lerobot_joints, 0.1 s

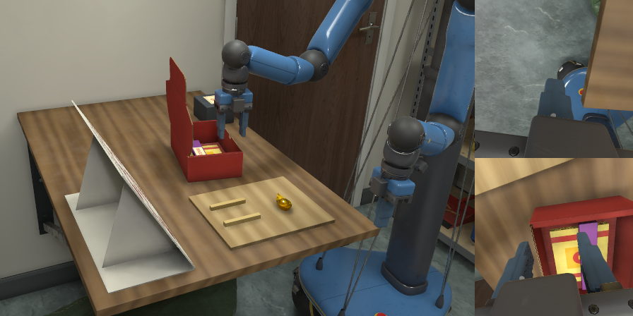R joints -18 32 79 0 -111 -70, 589 -49 140, 0 0 -100, 100 -4 0, 53. L joints 31 -3 115 3 -108 -30, 380 382 71, 9 0 -100, 0 -100 0, 0. Torso joints 707. Base. Camera 1117 1208 738, -36 -82 -44, -92 38 5
{"right_j1.pos": -18.2, "right_j2.pos": 32.3, "right_j3.pos": 78.7, "right_j4.pos": -0.2, "right_j5.pos": -110.9, "right_j6.pos": -69.7, "right_grip.pos": 57, "left_j1.pos": 30.6, "left_j2.pos": -2.9, "left_j3.pos": 115.4, "left_j4.pos": 2.6, "left_j5.pos": -108.2, "left_j6.pos": -29.6, "left_grip.pos": 0, "t1.pos": 706.7, "forward.pos": 0.0, "left.pos": 0.0, "turn_left.pos": 0.0}

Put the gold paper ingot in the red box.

{"right_j1.pos": -23.7, "right_j2.pos": 31.6, "right_j3.pos": 79.3, "right_j4.pos": 0.2, "right_j5.pos": -111.0, "right_j6.pos": -66.0, "right_grip.pos": 57, "left_j1.pos": 30.6, "left_j2.pos": -2.9, "left_j3.pos": 115.4, "left_j4.pos": 2.6, "left_j5.pos": -108.2, "left_j6.pos": -29.7, "left_grip.pos": 0, "t1.pos": 706.7, "forward.pos": 0.0, "left.pos": 0.1, "turn_left.pos": 0.0}
